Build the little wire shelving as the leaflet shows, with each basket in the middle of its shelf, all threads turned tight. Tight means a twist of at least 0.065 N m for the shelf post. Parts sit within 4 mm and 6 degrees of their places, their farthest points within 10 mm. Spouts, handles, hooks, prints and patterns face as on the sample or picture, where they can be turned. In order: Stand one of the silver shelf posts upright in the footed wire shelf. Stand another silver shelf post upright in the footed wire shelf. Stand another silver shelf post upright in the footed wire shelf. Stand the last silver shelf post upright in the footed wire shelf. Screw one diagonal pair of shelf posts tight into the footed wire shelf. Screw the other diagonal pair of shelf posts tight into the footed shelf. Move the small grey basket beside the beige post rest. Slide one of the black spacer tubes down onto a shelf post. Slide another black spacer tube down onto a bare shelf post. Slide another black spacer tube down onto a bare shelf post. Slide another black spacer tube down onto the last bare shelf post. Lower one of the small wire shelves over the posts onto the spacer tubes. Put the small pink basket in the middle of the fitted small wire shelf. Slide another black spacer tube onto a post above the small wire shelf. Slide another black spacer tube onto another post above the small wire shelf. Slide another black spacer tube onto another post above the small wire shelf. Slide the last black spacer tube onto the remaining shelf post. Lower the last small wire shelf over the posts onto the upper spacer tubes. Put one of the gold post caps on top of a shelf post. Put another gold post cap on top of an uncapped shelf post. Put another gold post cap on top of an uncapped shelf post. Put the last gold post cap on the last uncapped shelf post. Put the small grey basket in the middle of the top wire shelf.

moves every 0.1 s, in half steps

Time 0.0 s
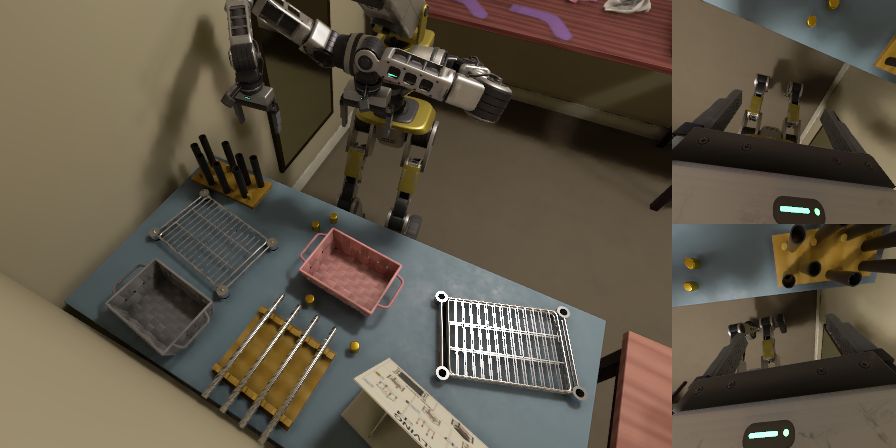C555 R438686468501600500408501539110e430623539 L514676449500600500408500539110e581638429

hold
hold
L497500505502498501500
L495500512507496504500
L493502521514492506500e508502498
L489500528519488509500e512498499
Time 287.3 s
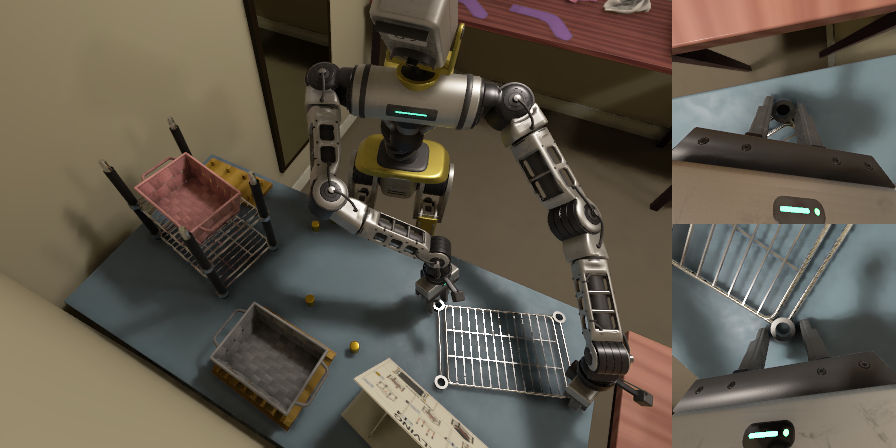C555 R561745350516597479420500440032e488668385 L633745288516597480421500439030e626674369

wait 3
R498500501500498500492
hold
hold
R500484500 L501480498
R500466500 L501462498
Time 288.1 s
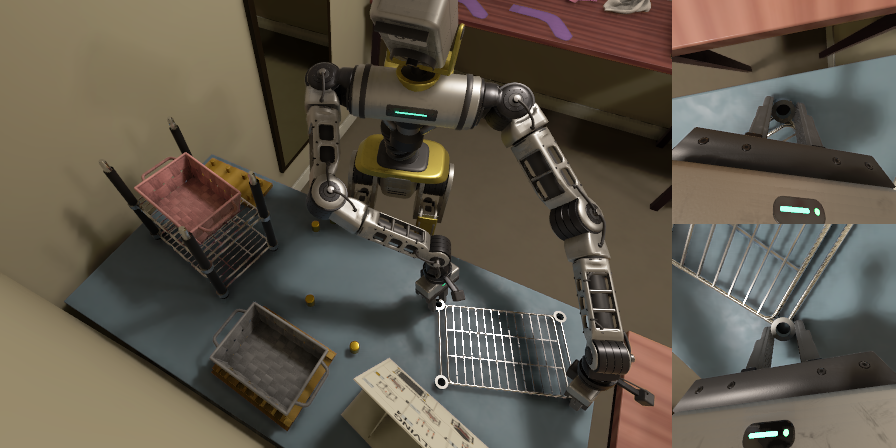C555 R561744350516596479420500440030e488668385 L633744288516596479421500439030e627674370

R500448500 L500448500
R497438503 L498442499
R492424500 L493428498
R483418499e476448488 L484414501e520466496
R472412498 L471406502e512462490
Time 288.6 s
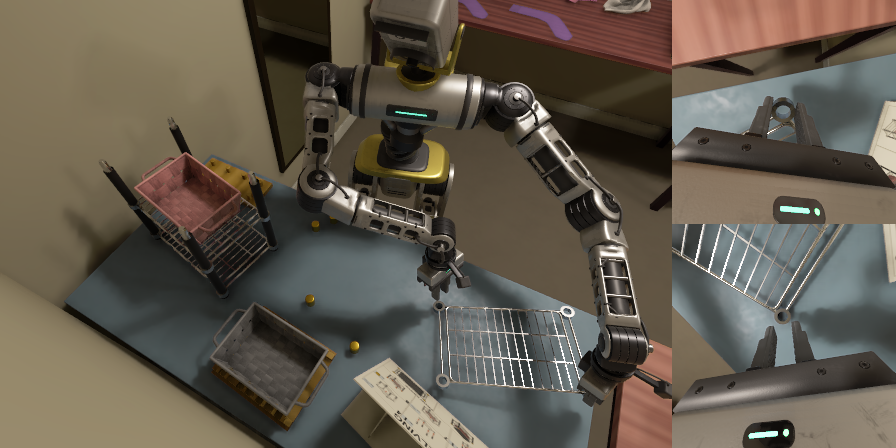C555 R559726349516597479421500439022e483658382 L632726287518596477420501440031e634668371

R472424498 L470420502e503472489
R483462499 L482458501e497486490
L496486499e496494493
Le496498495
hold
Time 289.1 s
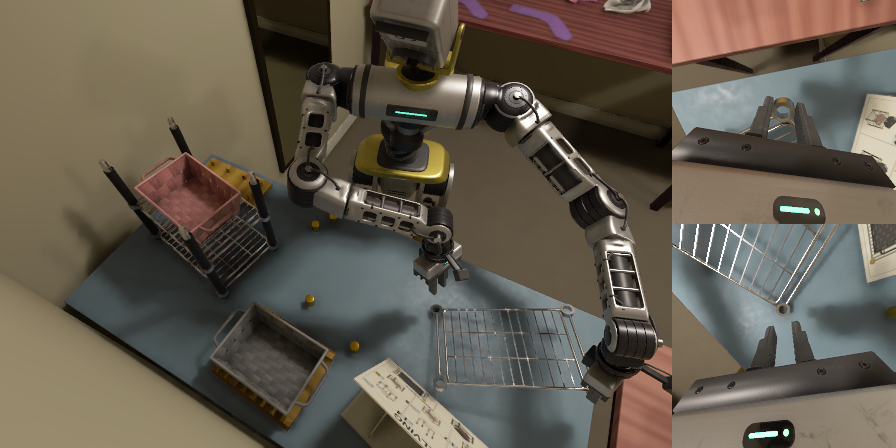C555 R555716349516597479421500439022e478652382 L628716287518596478420501439030e634665370

R500500500500500500522 L498496501497500497500
R503508503 L501506502
R509524508 L505526503
R515536510500502500500 L507542504499502498500
R518544512 L512552507499504498500
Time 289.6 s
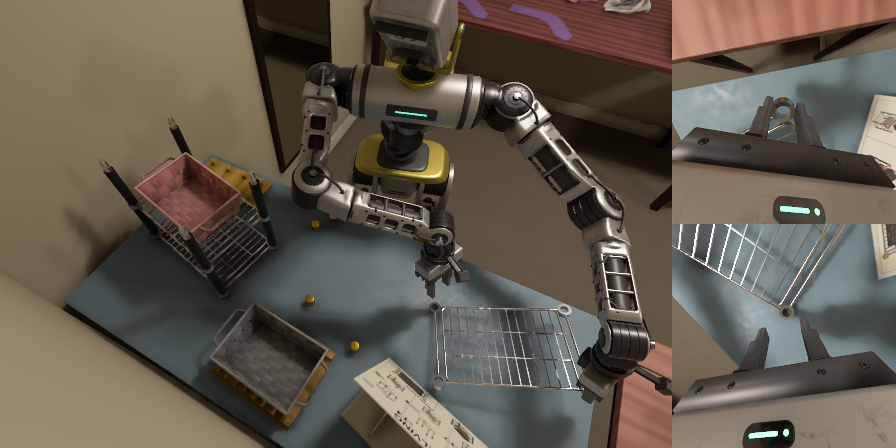C555 R558722351516597479420500440044e480655382 L629722288517596478420500439031e634667371

R518546513500502500500 L517558510499504498500
R518546513500504500500 L518560512500504500500
R516544512 L515558508
R513536511 L512556505499504498500
R508522506 L507546502
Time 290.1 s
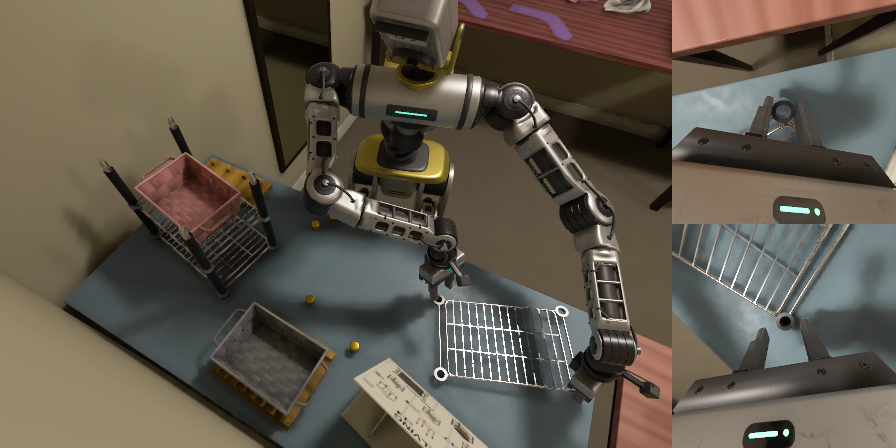C555 R562733354515597479419500441044e486662383 L633739291515597479419500441031e633673373

R503508503 L502534501
L500524500
R500500500 L499520498
L499512498
hold
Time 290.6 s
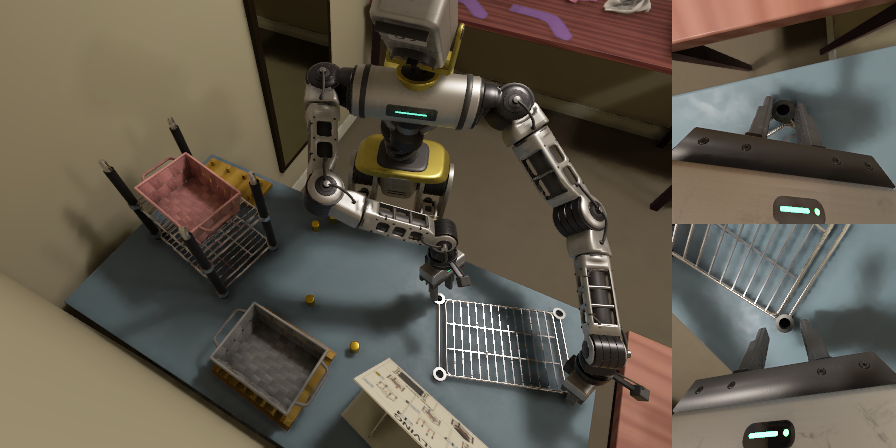C555 R562734354515597479419500441044e486663383 L633745291515597479419500441030e631675372

hold
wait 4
R500516500
R500532500e509510502
R501538502
R500538500
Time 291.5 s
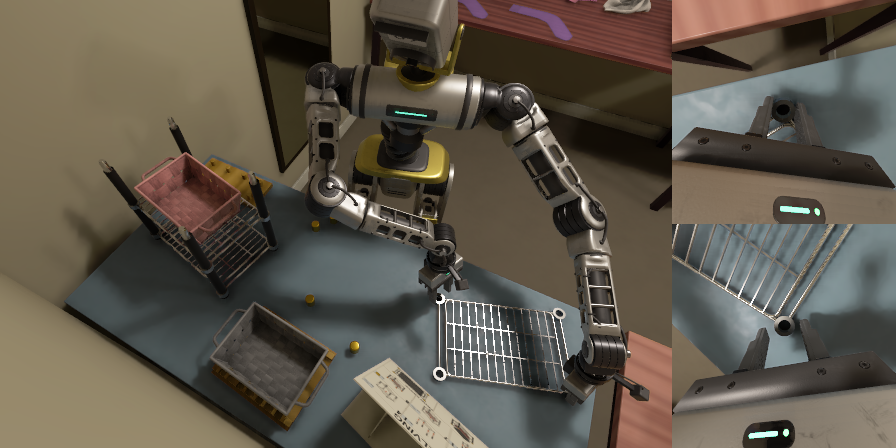C555 R563738354515597479419500441044e487665384 L633745291515597479419500441030e631676372

R501534502
R500524500
R500512500
hold
hold
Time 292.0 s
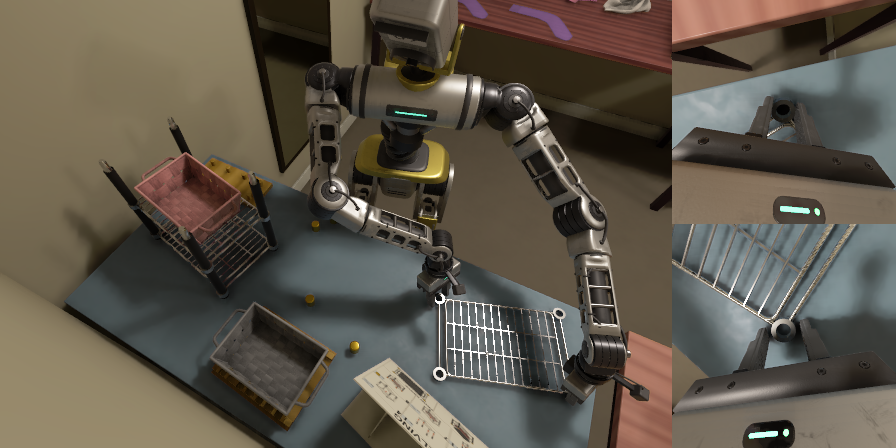C555 R563745354515597479419500441044e488668385 L633745291515597479419500442030e631676372

R498500501500502500477
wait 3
L502498499
hold
hold
R500490500 L501490498
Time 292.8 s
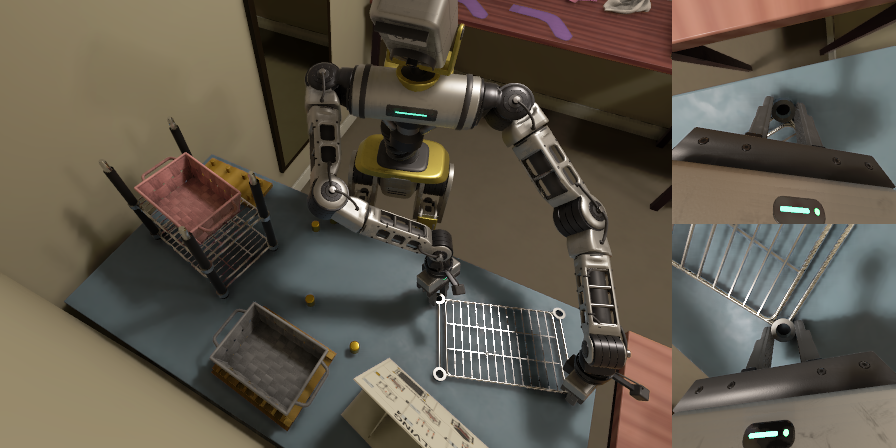C555 R562745354515597479419500442030e488668385 L633745291515597479419500441030e631676372

R500480500 L501480498
R500474500 L502472499
R501472502 L502472499
R499470502 L500474500
R498472501 L500474500
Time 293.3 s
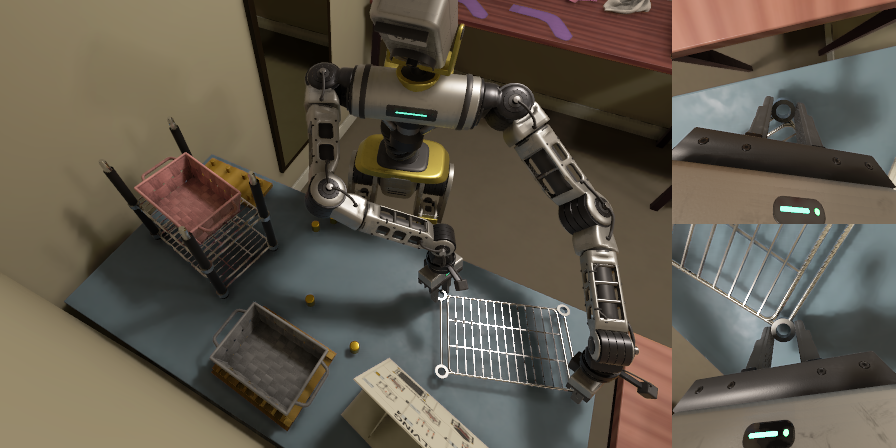C555 R563738354515597479419500442030e487665384 L633738291515597479419500441030e633674373

R500474500 L502476499
R501478502 L501480498
R501486502 L500488500
R498494501
hold
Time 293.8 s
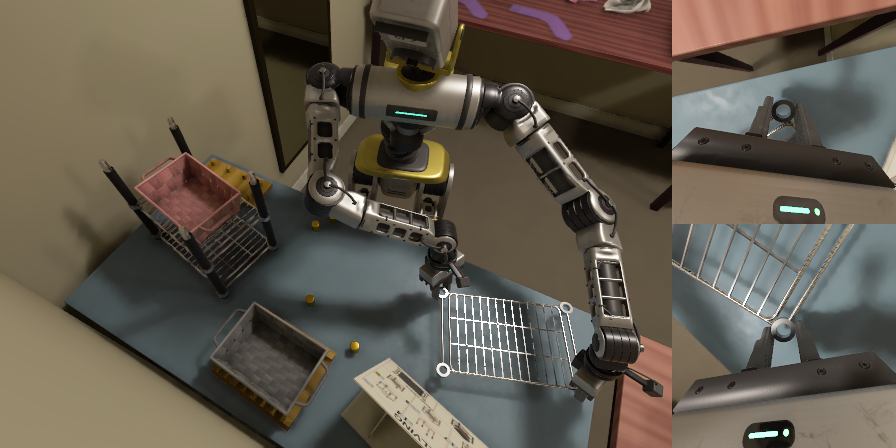C555 R562735354515597479419500442030e486663383 L633735291515597479419500441030e635672373

R500496500 L501498498
hold
hold
hold
R498480501 L500480500e508488500
R498460501 L500462500e515480500
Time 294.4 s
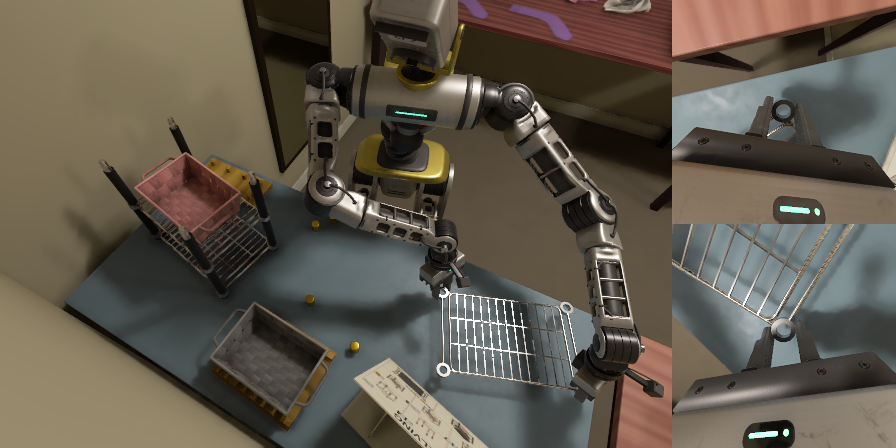C555 R563734354515597479418500442030e486662383 L633734290515597479419500442030e635671373

R494440500 L496440499
R489426499e481456493 L491426498
R479412498e471444494 L480412497
R466408497500498500500 L470410498498500499500
R455410494 L460412497
